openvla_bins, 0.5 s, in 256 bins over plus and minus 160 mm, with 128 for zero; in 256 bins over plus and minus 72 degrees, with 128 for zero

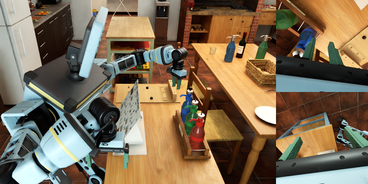R -101 238 743, -2 87 50, -100 -3 2, 110. L 237 -37 1385, -1 87 50, -50 -44 75, 33. Base. Camera 941, 2 -86 -50

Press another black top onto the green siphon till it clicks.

128 128 128 128 128 128 255 98 105 216 128 106 115 77 128 128 128
